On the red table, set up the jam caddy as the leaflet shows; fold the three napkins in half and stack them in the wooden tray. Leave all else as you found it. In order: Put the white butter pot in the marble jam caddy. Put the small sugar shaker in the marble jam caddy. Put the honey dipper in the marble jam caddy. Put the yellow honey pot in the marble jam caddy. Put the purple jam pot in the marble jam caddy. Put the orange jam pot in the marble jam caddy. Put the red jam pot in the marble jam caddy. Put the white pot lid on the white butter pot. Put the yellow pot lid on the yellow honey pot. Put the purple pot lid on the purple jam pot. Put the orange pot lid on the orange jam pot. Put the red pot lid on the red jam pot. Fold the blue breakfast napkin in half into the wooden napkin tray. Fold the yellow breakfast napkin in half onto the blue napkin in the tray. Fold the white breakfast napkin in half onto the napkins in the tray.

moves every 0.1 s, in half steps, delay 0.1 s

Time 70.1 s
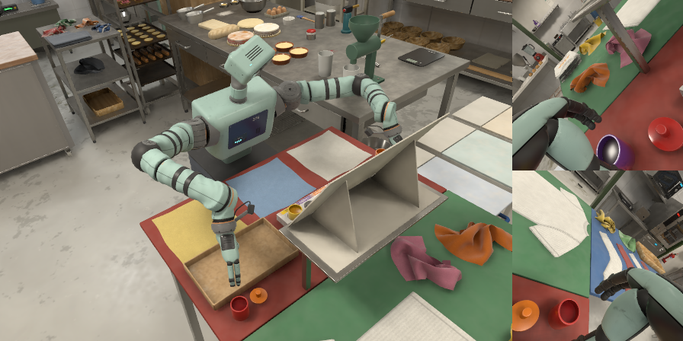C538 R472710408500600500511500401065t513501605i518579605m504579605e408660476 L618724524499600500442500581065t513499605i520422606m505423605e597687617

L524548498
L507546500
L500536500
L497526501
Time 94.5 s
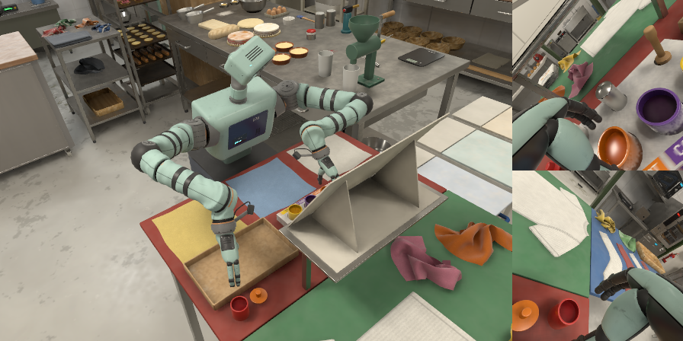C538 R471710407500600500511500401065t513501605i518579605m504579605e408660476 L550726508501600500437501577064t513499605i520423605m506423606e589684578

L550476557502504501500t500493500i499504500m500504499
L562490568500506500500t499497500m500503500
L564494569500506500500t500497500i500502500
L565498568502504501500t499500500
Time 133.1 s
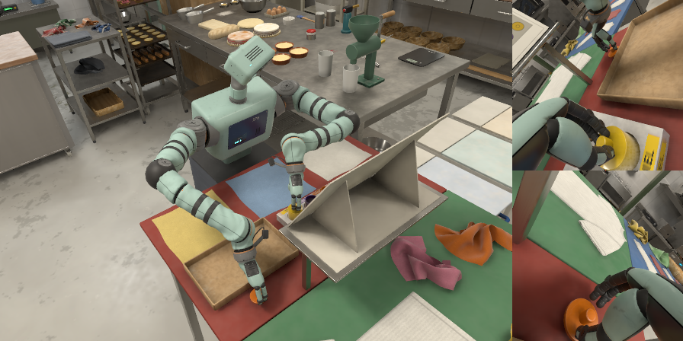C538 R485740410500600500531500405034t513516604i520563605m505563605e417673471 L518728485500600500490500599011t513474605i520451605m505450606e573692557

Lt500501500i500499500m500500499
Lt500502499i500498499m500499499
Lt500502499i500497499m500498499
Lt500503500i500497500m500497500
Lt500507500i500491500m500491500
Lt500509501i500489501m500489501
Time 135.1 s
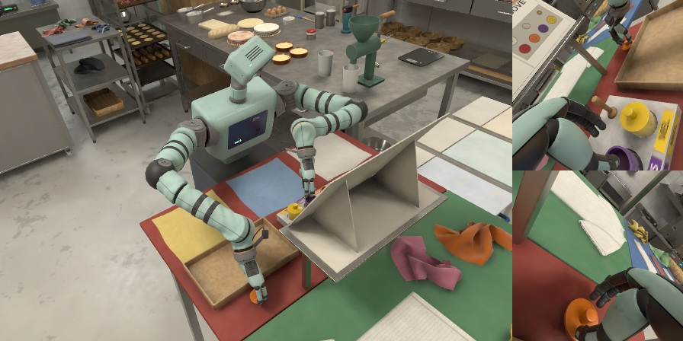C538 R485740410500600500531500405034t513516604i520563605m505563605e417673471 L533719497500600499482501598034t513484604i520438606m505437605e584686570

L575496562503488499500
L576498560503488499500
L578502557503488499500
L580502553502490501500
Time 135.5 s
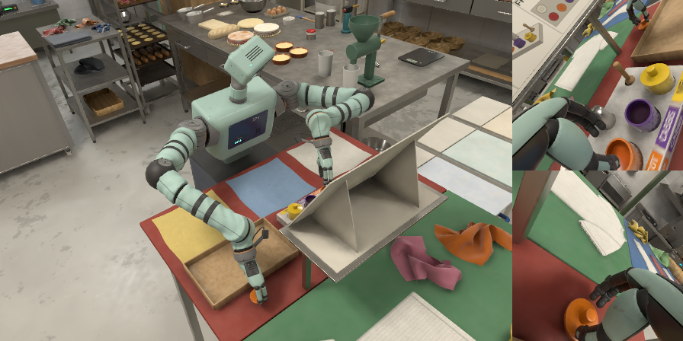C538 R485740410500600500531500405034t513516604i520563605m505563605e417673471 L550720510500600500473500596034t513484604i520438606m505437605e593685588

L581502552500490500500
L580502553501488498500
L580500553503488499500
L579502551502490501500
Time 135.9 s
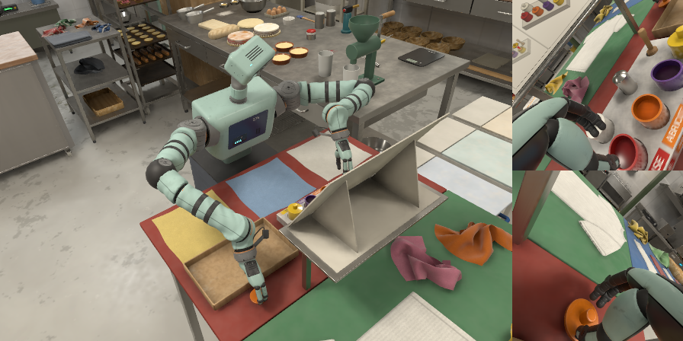C538 R485740410500600500531500405034t513516604i520563605m505563605e417673471 L568721521500600500465500594034t513484604i520438606m505437605e597684608

L579502551500490500500
L581502552501490498500
L583504548501490498500
L582506543500490500500
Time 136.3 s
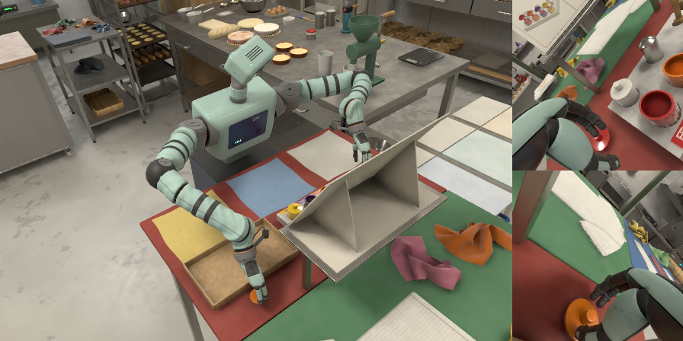C538 R485740410500600500531500405034t513516604i520563605m505563605e417673471 L587722532500600500458500591034t513484604i520438606m505437605e596681626

L583510541500492500500
L585512538501492498500
L584514535501492498500
L585516533500494500500
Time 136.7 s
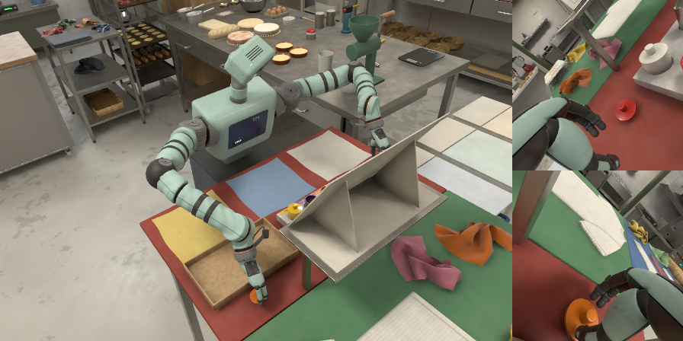C538 R485740410500600500531500405034t513516604i520563605m505563605e417673471 L606725540500600500453500588034t513484604i520438606m505437605e593679635

L585516533498494499500
L580518533499494497500
L562530524501494498500
L539540516
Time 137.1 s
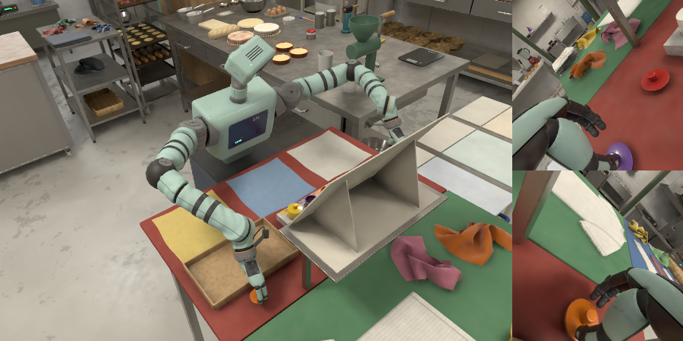C538 R485740410500600500531500405034t513516604i520563605m505563605e417673471 L623731546500600500449500586034t513484604i520438606m505437605e593679638

L517540507
L502534504
L497526501
L497518501
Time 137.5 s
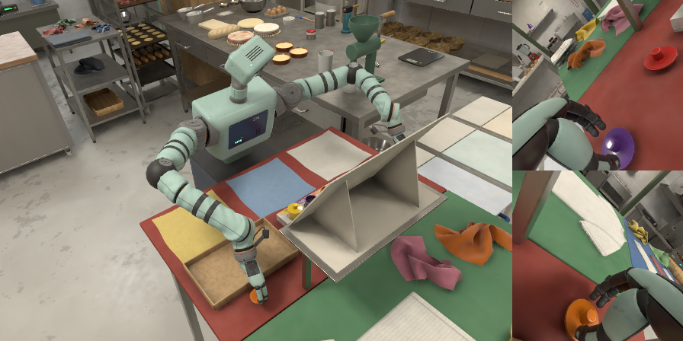C538 R485740410500600500531500405034t513516604i520563605m505563605e417673471 L626739547500600500449500586034t513484604i520438606m505437605e593682638

L497508501
hold
hold
hold
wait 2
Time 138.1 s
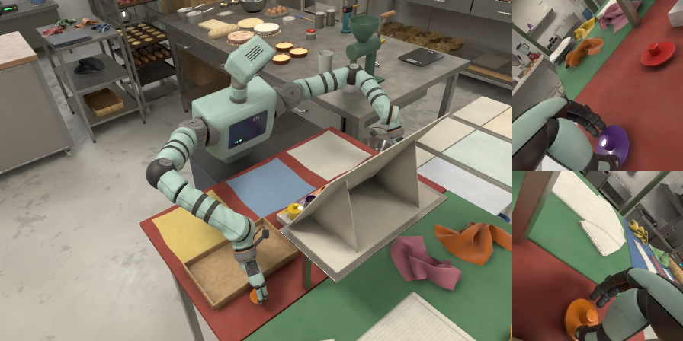C538 R485740410500600500531500405034t513516604i520563605m505563605e417673471 L626741547500600500449500586034t513484604i520438606m505437605e593683637

L496496500
hold
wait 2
L499498502t500498500i500501500
L499500502t500494499i499504499m500502499
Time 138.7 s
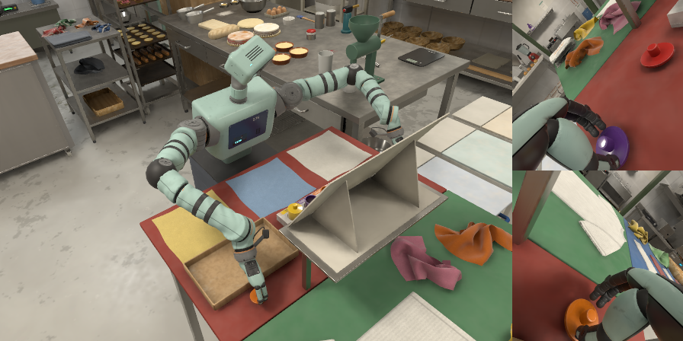C538 R485740410500600500531500405034t513516604i520563605m505563605e417673471 L625741547500600500449500586034t513483604i520438606m505437605e593683637

Lt500496500i500505500m500505500
Lt500497500
Lt500501500i500499500m500499500
Lt500496500i500502500m500501500
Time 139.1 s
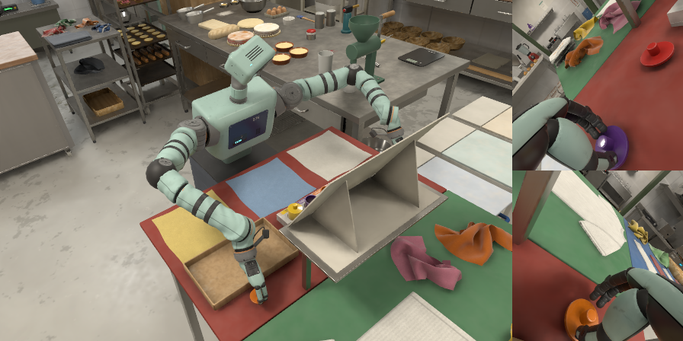C538 R485740410500600500531500405034t513516604i520563605m505563605e417673471 L625741547500600500449500586027t513480604i520441605m505440605e593683637

Lt500499500i500501500
Lt500498500i500502500
Lt500501500i500499500
Lt500499500i500503500m500502500
Lt500496500i500505500m500504500
Lm500504500
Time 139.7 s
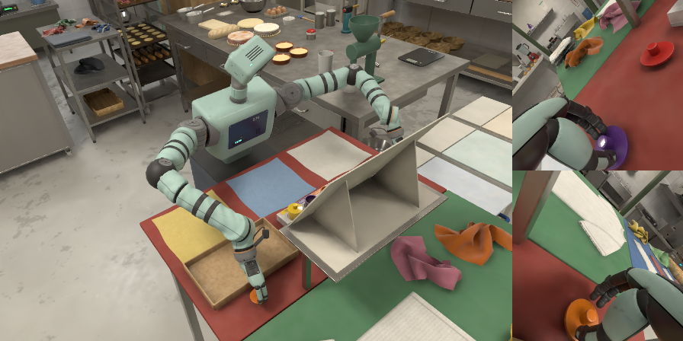C538 R485740410500600500531500405034t513516604i520563605m505563605e417673471 L625741547500600500449500586021t513477604i520445605m505443605e593683637

Li500505500m500504500
Lt500497500i500505500m500504500
Lt500497500i500505500m500504500
Lt500501500i500506500m500505500
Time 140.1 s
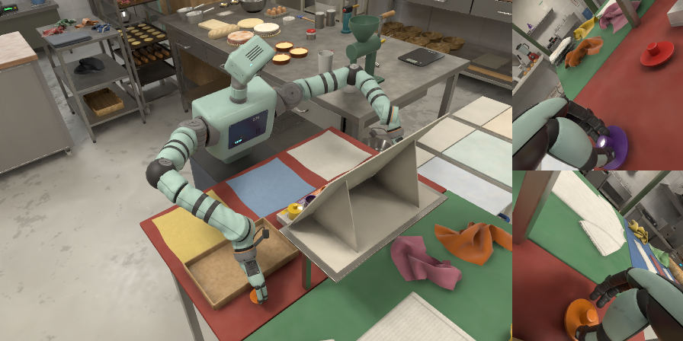C538 R485740410500600500531500405034t513516604i520563605m505563605e417673471 L625741547500600500449500586012t513474604i520450606m505448605e593683637

Li500501499m500505500
Lt500499500i499503499m500500499
Lt500493499i499503499m500500499
Lt501491498
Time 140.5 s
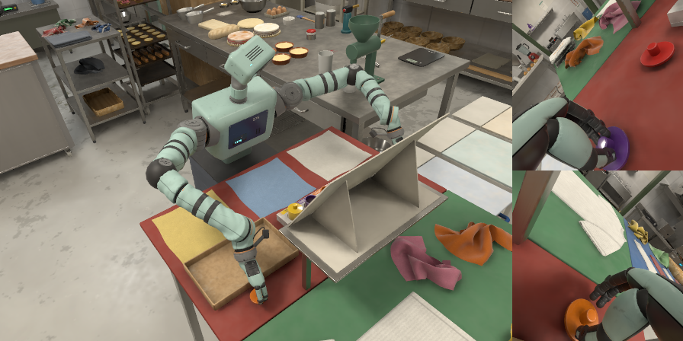C538 R485740410500600500531500405034t513516604i520563605m505563605e417673471 L625741547500600500449500586011t513475605i520452606m505450605e593683637

Lt501493498m500502499
hold
Li499504498m500503499
hold
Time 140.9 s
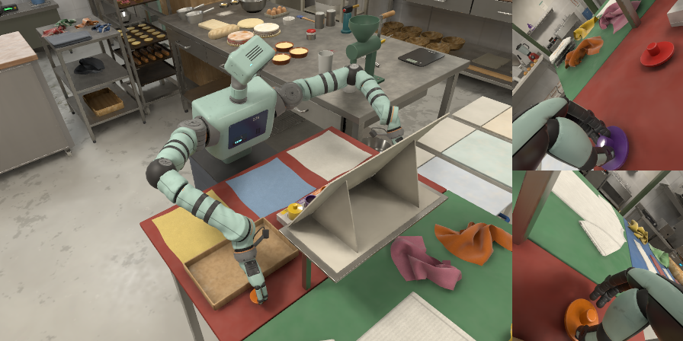C538 R485740410500600500531500405034t513516604i520563605m505563605e417673471 L625741547500600500449500586010t513474604i520452606m506450605e593683637

L499494502
L499480502
L497464501
L489448498
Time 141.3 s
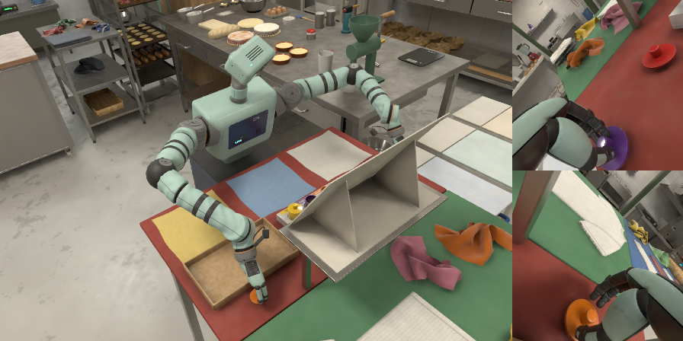C538 R485740410500600500531500405034t513516604i520563605m505563605e417673471 L626737547500600500449500586010t513474604i520452605m506451605e593682638

L477438496
L451446485500504500500
L426462476500506500500
L415472471500508500500
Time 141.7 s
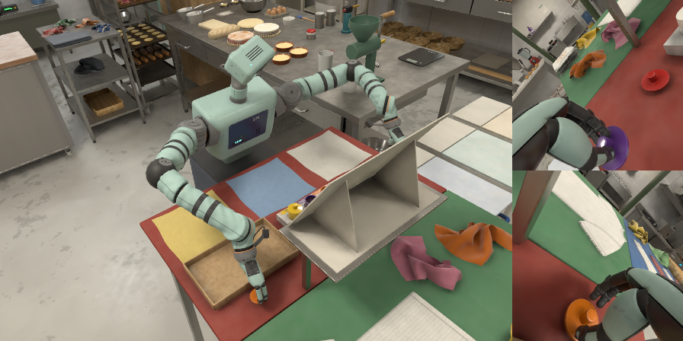C538 R485740410500600500531500405034t513516604i520563605m505563605e417673471 L615727544500600500451500587010t513474604i520452605m506451605e593678638

L413478470499508502500t501492498i499504499
L411480469499506502500m499503499
L411480469499508502500t501491498i499505499
L414482469500508500500
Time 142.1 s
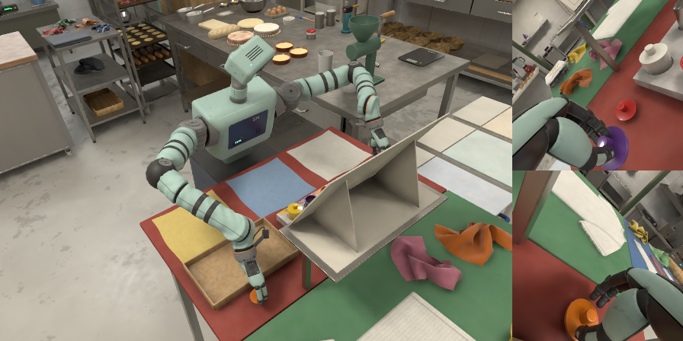C538 R485740410500600500531500405034t513516604i520563605m505563605e417673471 L596723537500600500456500590010t513473604i520452606m505451605e594680632

L413484466500508500500
L415486462499508502500
L417490459499508502500
L418494455500508500500
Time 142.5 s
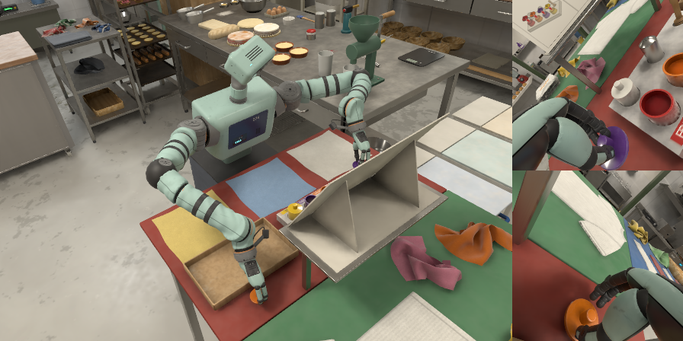C538 R485740410500600500531500405034t513516604i520563605m505563605e417673471 L577721528500600500461500592009t513473604i521452606m505451605e597683619

L419494453500508500500
L420496451499508502500
L421496449499508502500
L422496450500508500500
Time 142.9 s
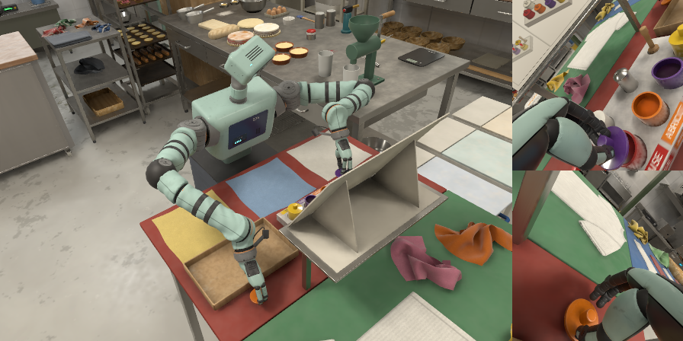C538 R485740410500600500531500405034t513516604i520563605m505563605e417673471 L559720517500600500466500594009t513473604i521452606m505451605e596686599

L423496449500508500500
L428498444499508502500
L431498444497508501500
L439498450497506501500
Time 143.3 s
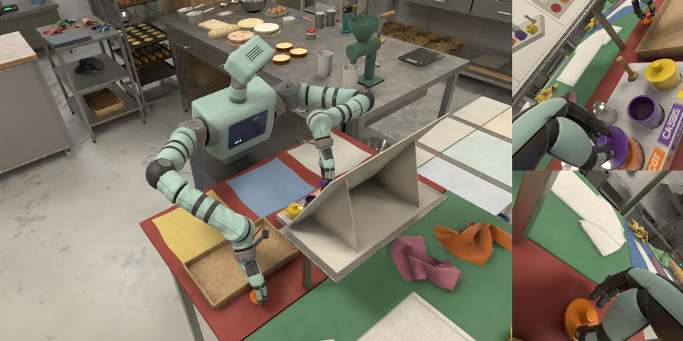C538 R485740410500600500531500405034t513516604i520563605m505563605e417673471 L543720504500600500472500596009t513473604i521452606m505451605e590686579

L449498456498506499500
L464502467
L474506480499504502500
L487510490t500494498
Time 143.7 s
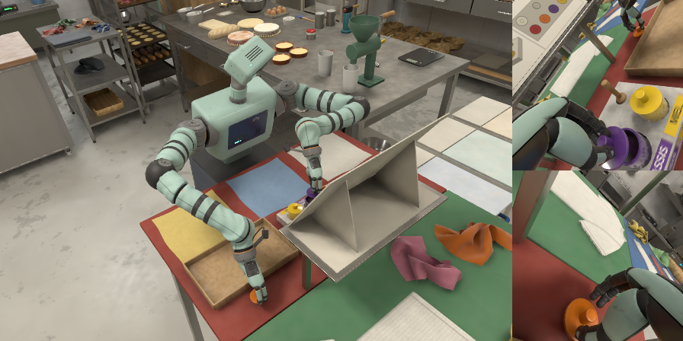C538 R485740410500600500531500405034t513516604i520563605m505563605e417673471 L534722496500600500476500597009t513473604i521452606m505451605e584687569

L495512497t500495498i499505498m501502499
L499508502
Lt500495499i499504499
hold
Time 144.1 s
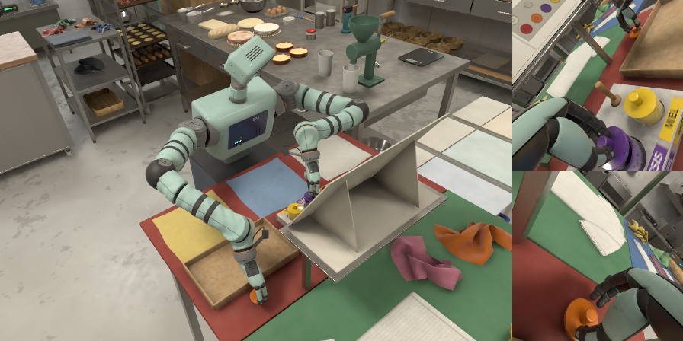C538 R485740410500600500531500405034t513516604i520563605m505563605e417673471 L533724495500600500476500597010t512474604i521452606m506451605e583689568

hold
hold
hold
L502496504
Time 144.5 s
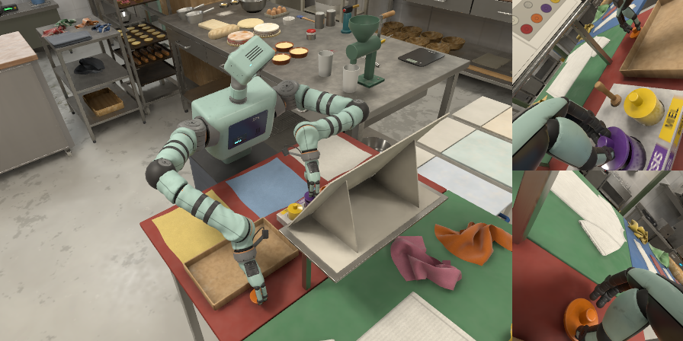C538 R485740410500600500531500405034t513516604i520563605m505563605e417673471 L533724495500600500476500597010t512474605i521452606m506451605e583689568

hold
Lt501494498
L500498504
hold
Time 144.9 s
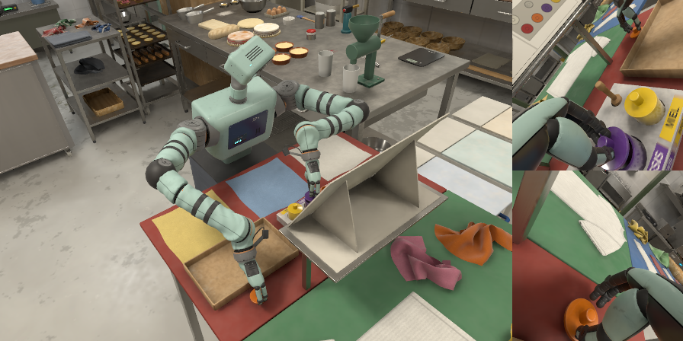C538 R485740410500600500531500405034t513516604i520563605m505563605e417673471 L534724496500600500476500597010t512473604i521452606m506451605e583689569

hold
L501500503
L498502503
L498504503
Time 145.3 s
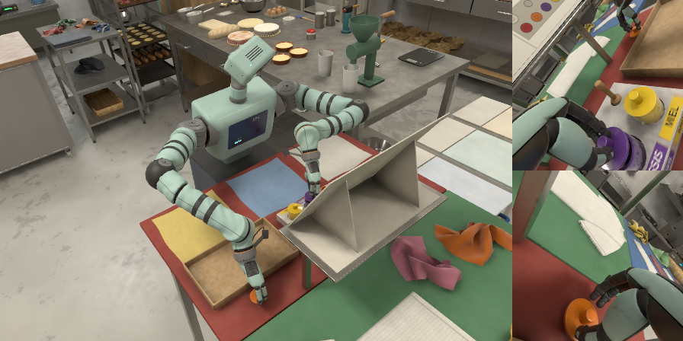C538 R485740410500600500531500405034t513516604i520563605m505563605e417673471 L533725496500600500476500597010t512473604i521452606m506451605e583689569

L500504504
L501504503
L499504502t502494499
L499504502
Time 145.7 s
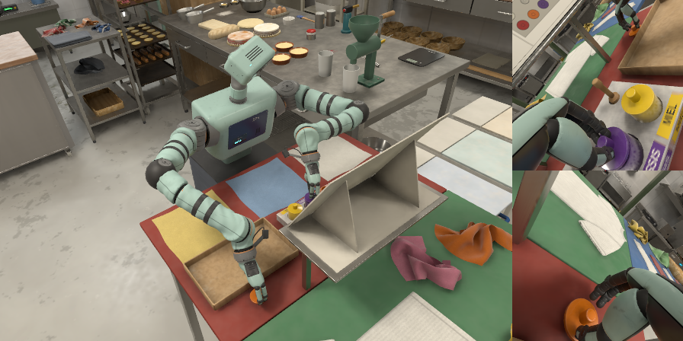C538 R485740410500600500531500405034t513516604i520563605m505563605e417673471 L533726496500600500476500597010t512474604i521452606m506451605e584690569

L501504503
L500504504
L500504504
hold
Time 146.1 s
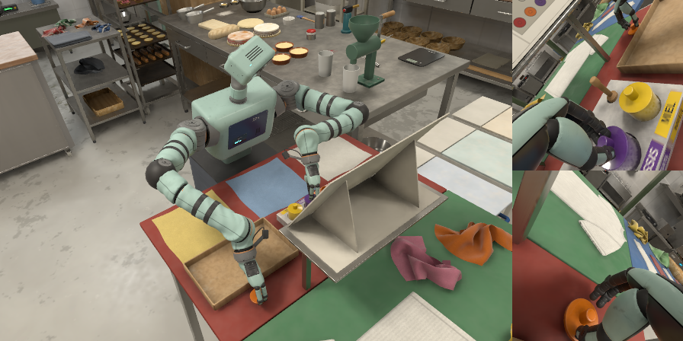C538 R485740410500600500531500405034t513516604i520563605m505563605e417673471 L533728496500600500476500597010t513473604i521452606m506451604e584691569

L501496503
Lt501493498m499503499
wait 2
Li499505498m500502499
hold
Li499504498
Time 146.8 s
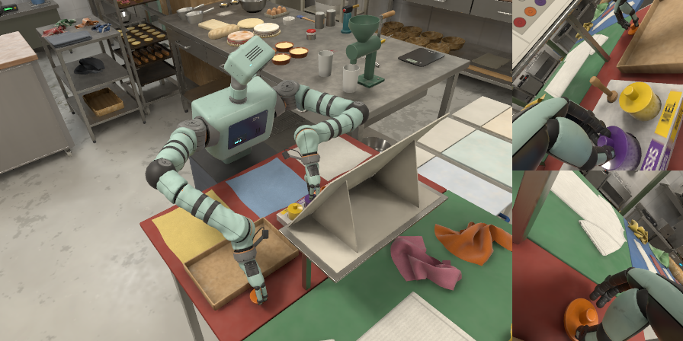C538 R485740410500600500531500405034t513516604i520563605m505563605e417673471 L534728496500600500476500597010t513474604i521452606m505451604e584691569

L499498502t501497499i499502499m500501499
Lt500501500i500500501m499500500
Li500499500m500499500
Lt500501500i500498500m500498500
Lt500502500i500497499m500497500
Lt500503500i500496500m500496500
Lt500509500i500488500m500491501
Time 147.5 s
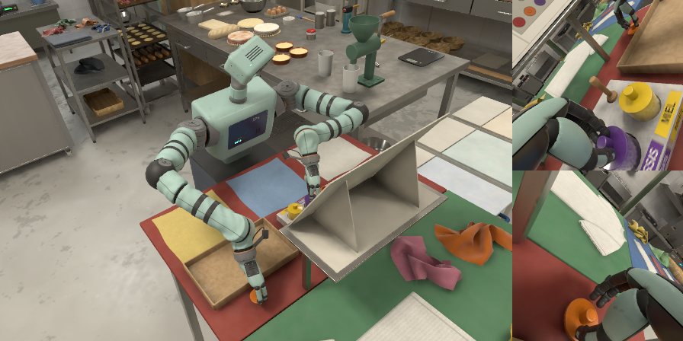C538 R485740410500600500531500405034t513516604i520563605m505563605e417673471 L533728496500600500476500597016t513476604i521449606m505448604e584691569

Li499488500m501490501
hold
Lt500502500
Li500499500
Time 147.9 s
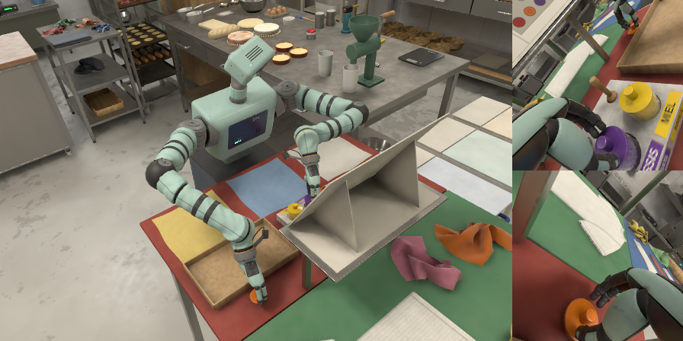C538 R485740410500600500531500405034t513516604i520563605m505563605e417673471 L533728496500600500476500597035t513484605i520437606m506438605e584691569

Lm500499500
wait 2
L500480504
L501464505
L513458514498498499500
L529460526500496500500
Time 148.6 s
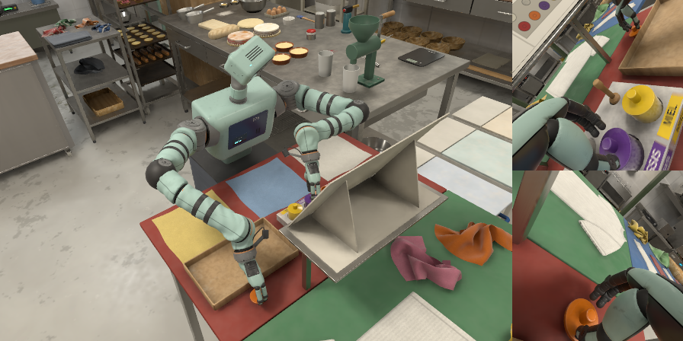C538 R485740410500600500531500405034t513516604i520563605m505563605e417673471 L534723496500600500476500597035t513484605i520437606m506437605e584687570

L550476541500494500500
L567492553500494500500
L571498557501492498500
L571498557501492498500
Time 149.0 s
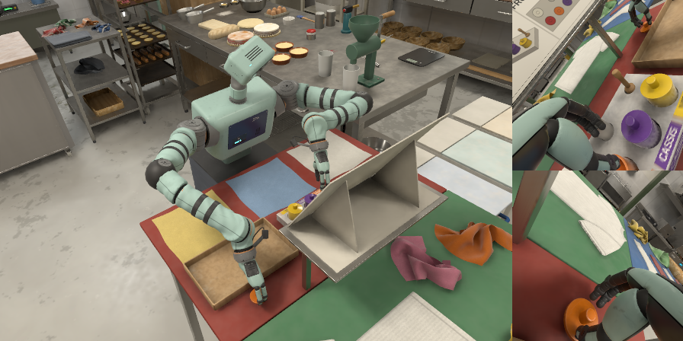C538 R485740410500600500531500405034t513516604i520563605m505563605e417673471 L546719505500600499472501596035t513484605i520437606m506437605e592685584

L572498556502492501500
L573500554502492501500
L579502548501492498500
L583504537501492498500
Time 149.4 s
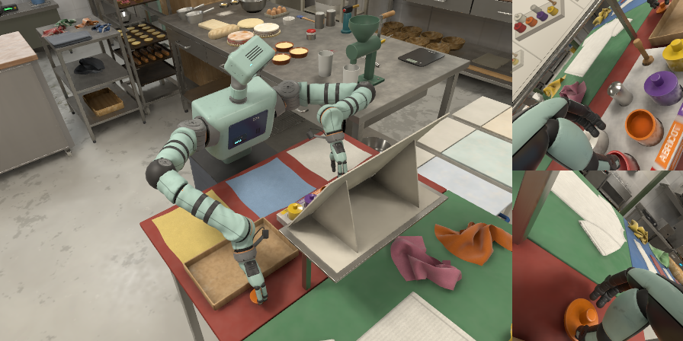C538 R485740410500600500531500405034t513516604i520563605m505563605e417673471 L562720517500600499466501594035t513484605i520437606m506437605e597684603

L586508520500492500500
L586510504500494500500
L587512493501494498500
L588512488501492498500
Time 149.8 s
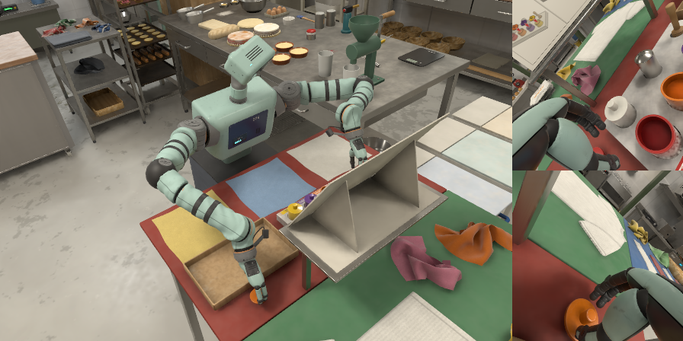C538 R485740410500600500531500405034t513516604i520563605m505563605e417673471 L582722520500600500461500592035t513484605i520437606m506437605e598686612

L583518488500492500500
L573526489498492499500
L548540493
L520552498
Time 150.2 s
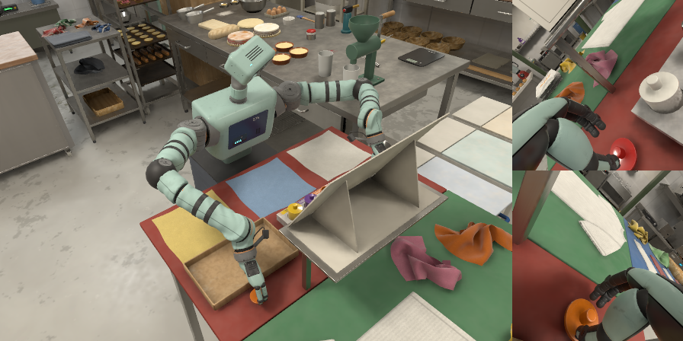C538 R485740410500600500531500405034t513516604i520563605m505563605e417673471 L599728517500600500456500590035t513484605i520437606m506437605e598690612

L503548499
L497536501
L499526502
L499516502
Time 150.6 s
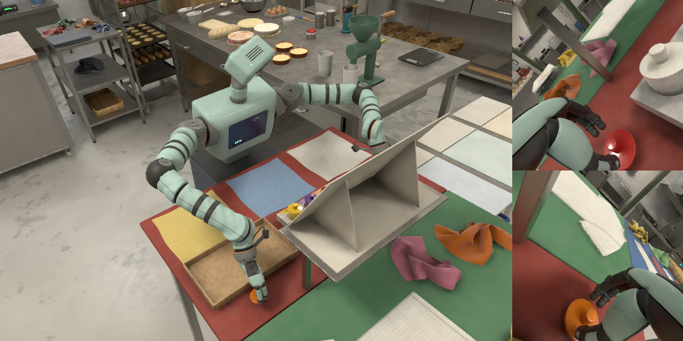C538 R485740410500600500531500405034t513516604i520563605m505563605e417673471 L601738517500600500456500590035t513484605i520437606m506437605e598695612

L497506501
hold
hold
hold
